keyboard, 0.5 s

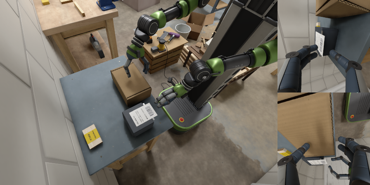R 2 549 467, 9 93 -35, 92 6 38, 75, tips 0 -47 146, 12 46 147, -12 46 147. L 113 574 288, -81 37 -45, 32 93 18, 31, tips 0 24 146, 12 -24 147, -12 -24 147. Base. Camera 662, 2 85 53, 100 -2 0

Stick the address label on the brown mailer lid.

R> d1 r4 w1 x7 thumb 0 5 0 index 0 -1 0 middle 0 1 0
